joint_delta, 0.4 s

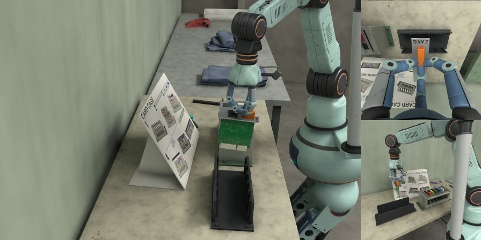R joints -52 15 86 -5 74 -7, 312 379 1162, -1 1 -100, 50 86 1, 5, tips 0 -13 143, 10 7 143, -5 3 141. Torso joints 284. Base. Camera 408 1546 1668, 7 -90 -42, -100 -8 1

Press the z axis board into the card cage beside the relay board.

R598378655514467401540t501536469i462471447m534480461 B500500500
